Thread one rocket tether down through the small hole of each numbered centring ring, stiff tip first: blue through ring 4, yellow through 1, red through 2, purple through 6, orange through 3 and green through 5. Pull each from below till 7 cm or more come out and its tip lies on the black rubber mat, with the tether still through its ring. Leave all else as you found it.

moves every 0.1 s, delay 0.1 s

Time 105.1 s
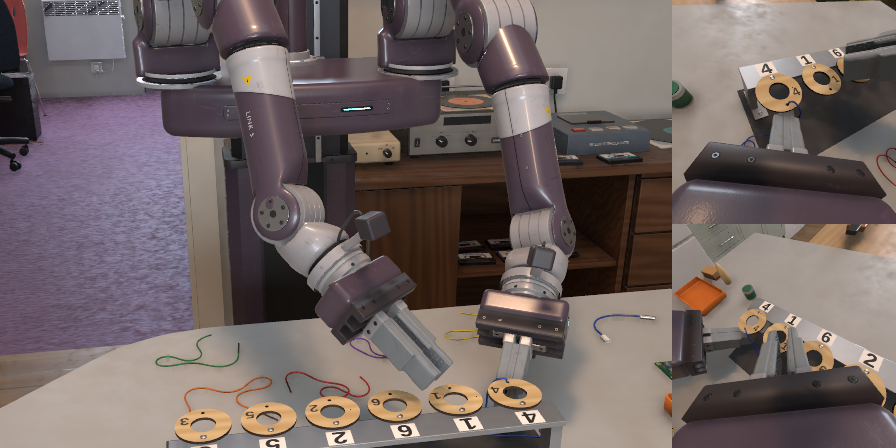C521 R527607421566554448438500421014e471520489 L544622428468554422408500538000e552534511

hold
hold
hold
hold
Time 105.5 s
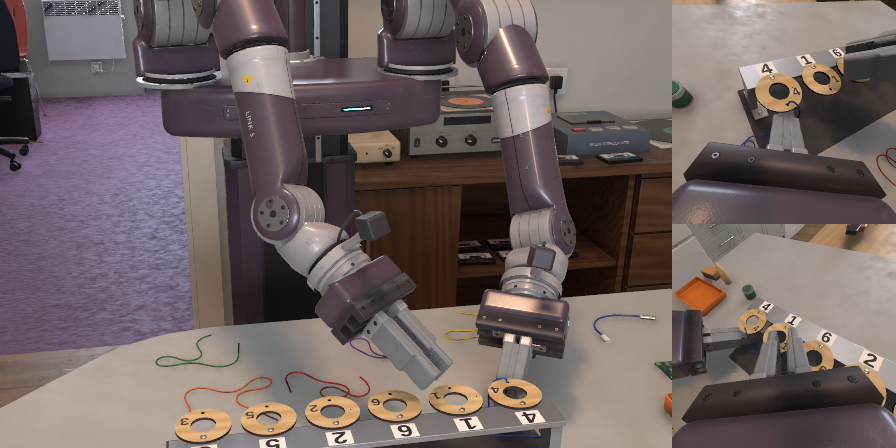C521 R527607421566554448438500421014e471520489 L544622428468554422408500538000e552534511

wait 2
L501503504500498500500
L502507508500497500500
L504509514500496500500
L506509519500495500500
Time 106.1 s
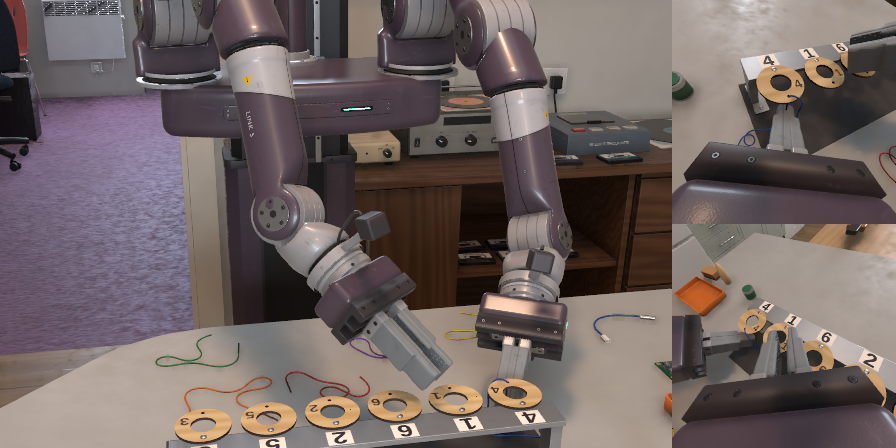C521 R527607421566554448438500421014e471520489 L545625431471554421406500535000e552536513

L506507522500496500500
L506505523
L507502523
L507502524
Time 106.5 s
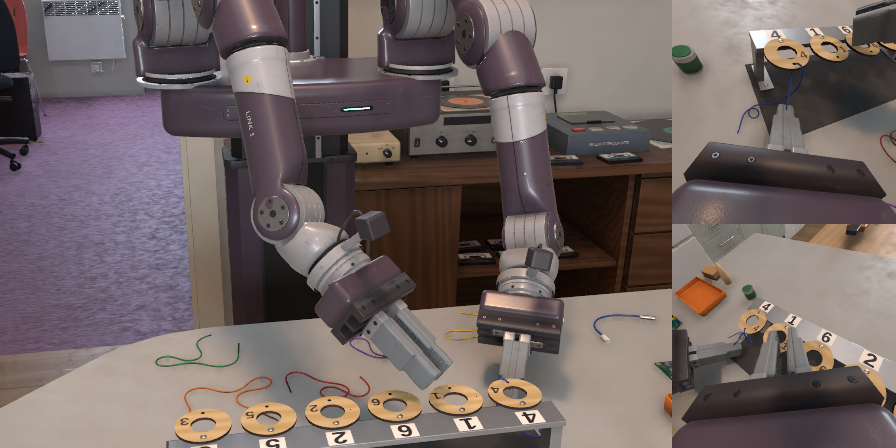C521 R527607421566554448438500421014e471520489 L549628441474554420405500531000e553535517

L506500519
L503500513
L499499498
L495499486
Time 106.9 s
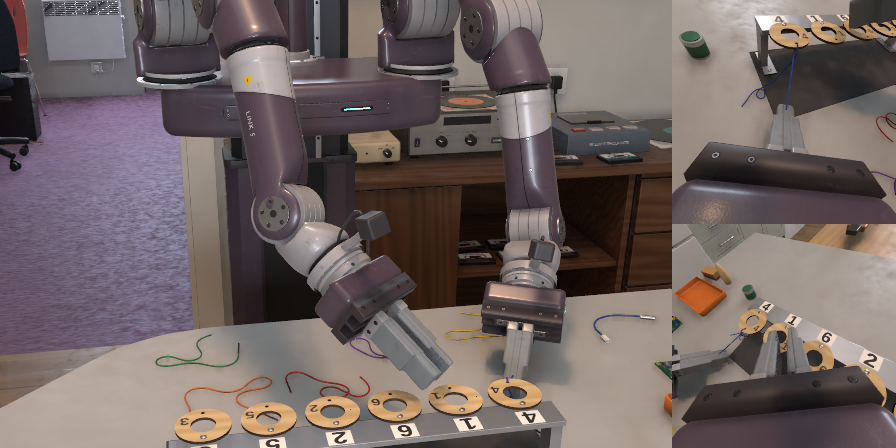C521 R527607421566554448438500421014e471520489 L550628445474554420405500531000e555535519

L494499485
L495499491500500499518
L498499497
hold
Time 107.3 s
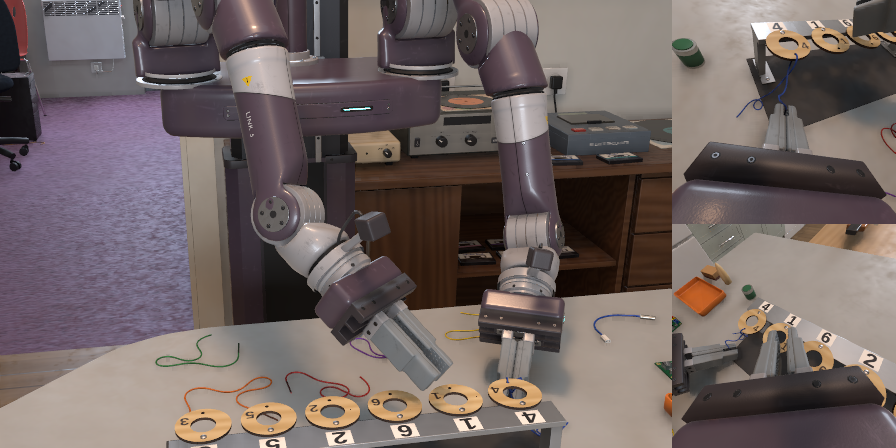C521 R527607421566554448438500421014e471520489 L549628440474555420405500531017e553536517

hold
L500498501
L501495506
L503490512
